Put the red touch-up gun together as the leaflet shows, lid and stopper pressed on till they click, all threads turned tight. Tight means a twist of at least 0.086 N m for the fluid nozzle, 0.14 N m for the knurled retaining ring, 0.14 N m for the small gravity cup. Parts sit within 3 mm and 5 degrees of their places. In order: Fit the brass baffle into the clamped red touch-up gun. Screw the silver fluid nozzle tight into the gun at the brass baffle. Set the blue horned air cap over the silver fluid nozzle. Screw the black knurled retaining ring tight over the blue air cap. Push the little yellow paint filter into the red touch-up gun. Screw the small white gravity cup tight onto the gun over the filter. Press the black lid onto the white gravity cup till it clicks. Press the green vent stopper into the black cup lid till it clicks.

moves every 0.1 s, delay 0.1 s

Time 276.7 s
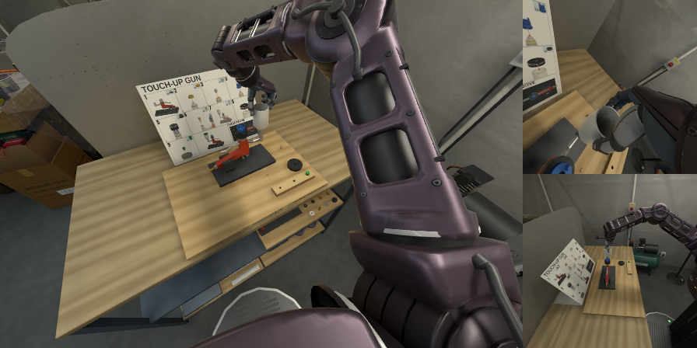C551 R501574378500600499577501564054t511505604i521572606m505572605r492534551l482533546e529514314

R499499498500452500500r500501503l500500501e549493498
R499500497500442501500r500500502l500500501e566510503
R499499498500440501500t501500500l500500501e570529507
R500499500500439501500l500500501
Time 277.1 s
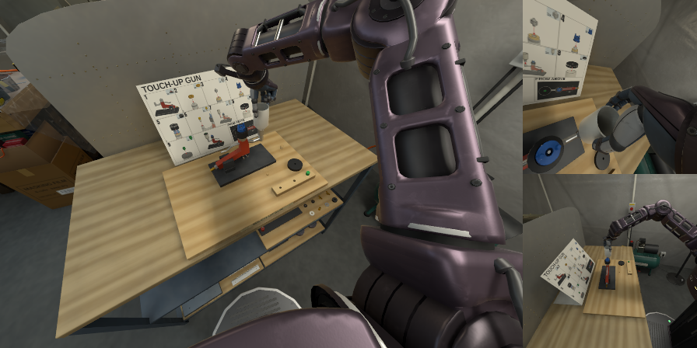C550 R500573378501600499523501597054t512505604i521572606m505573605r492534555l482533547e551517315

R500499500500440500500r499500501l500500501
R499499499501442500500l500500503
R499499499501444501500l500500501
R499499499500444501500l500500502e506540510
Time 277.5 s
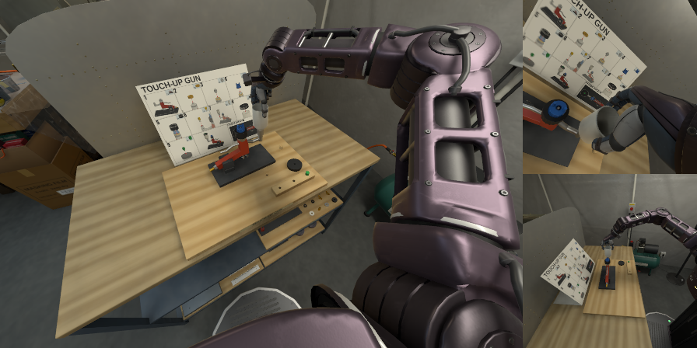C551 R500573378502600500445501584054t512505604i521572606m505573605r491534556l482533549e565528316

R499500499500444501500t500505500i499496500m500495500
R500501499500455501500
R499500499501469501500t500505500i500496500m500495500
R498499498501484500500t500499500i500496500m500495500
